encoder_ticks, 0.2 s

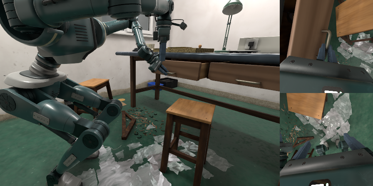R joints 94 10 -81 79 -88 100 -111, 481 6 739, 0 0 -100, 0 -100 0, 110. L joints -61 141 30 119 28 -56 57, 533 264 627, 75 16 -65, -49 -51 -70, 10. Torso joints 95. Camera 439 -648 768, -9 95 -31, 100 10 1
3112,2163,1131,2947,1042,3191,790,110,1354,3655,2389,3400,2367,1413,2696,10,95

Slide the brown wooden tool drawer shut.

3112,2164,1131,2949,1042,3191,791,110,1355,3659,2394,3416,2372,1407,2701,0,95
